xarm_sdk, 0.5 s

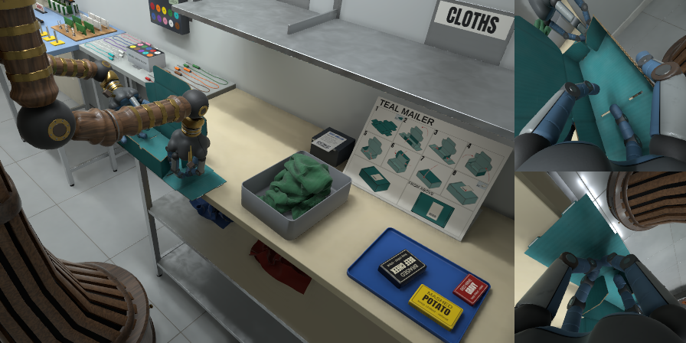R 448 -216 894, -2 21 -98, -12 97 21, 43, tips 0 -9 172, 15 0 179, 1 54 183, -15 0 179. L 480 60 923, 3 -85 -52, -100 -3 0, 158, tips 0 96 183, 15 0 179, -3 -82 180, -47 -5 178. Base. Camera -185 -1101 1733, 59 53 -61, 69 -72 4
right.set_servo_cartesian([448.3, -216.0, 894.0, 167.7, 0.3, -172.9])
right.set_gripper_position(189)
right.move_thumb(0.0, -9.0, 172.3)
right.move_index(14.6, 0.4, 179.4)
right.move_middle(0.6, 54.1, 182.6)
right.move_ring(-14.9, 0.1, 179.0)
left.set_servo_cartesian([480.2, 60.1, 922.9, -179.5, -58.6, -88.8])
left.set_gripper_position(687)
left.move_thumb(0.0, 95.7, 182.6)
left.move_index(14.9, 0.0, 179.1)
left.move_middle(-2.5, -81.9, 179.8)
left.move_ring(-46.8, -4.7, 177.8)
base.move(0.0, 0.0, 0.0)

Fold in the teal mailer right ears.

right.set_servo_cartesian([438.7, -204.2, 909.6, 168.6, 0.3, -170.4])
right.set_gripper_position(217)
right.move_thumb(0.0, -8.7, 172.2)
right.move_index(14.2, 0.7, 179.4)
right.move_middle(0.2, 61.1, 183.1)
right.move_ring(-14.8, -0.1, 178.9)
left.set_servo_cartesian([478.5, 56.2, 918.2, -180.3, -59.9, -88.1])
left.set_gripper_position(733)
left.move_thumb(0.0, 115.5, 171.8)
left.move_index(14.7, 0.0, 178.5)
left.move_middle(-1.3, -73.6, 180.2)
left.move_ring(-64.0, 7.4, 180.1)
base.move(0.2, 0.0, 0.0)
